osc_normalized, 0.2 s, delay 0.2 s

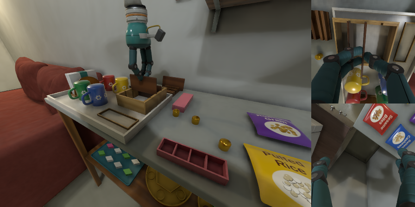R 426 -276 221, -1 0 -100, 64 77 -1, 126, tips 0 -75 146, 12 74 147, -12 74 147. L 398 354 109, 3 0 -100, -97 -24 -3, 0, tips 0 8 145, 12 -7 146, -12 -8 146. Base. Head 44 28. Camera 166 63 194, 64 61 -47, 69 -72 0

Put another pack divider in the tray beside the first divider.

[0.000, 0.000, 0.000, 0.000, 0.000, 0.000, -1.00, 0.000, 0.000, 0.000, 0.000, 0.000, 0.000, 0.000, 0.000, 0.000, -0.001, -0.002, -0.094, 0.000, 0.000, 0.000, 1.00, 0.000, 0.000, 0.000, 0.000, 0.000, 0.000, 0.000, 0.000, 0.000, 0.000, 0.000, 0.000, 0.000, 0.000]
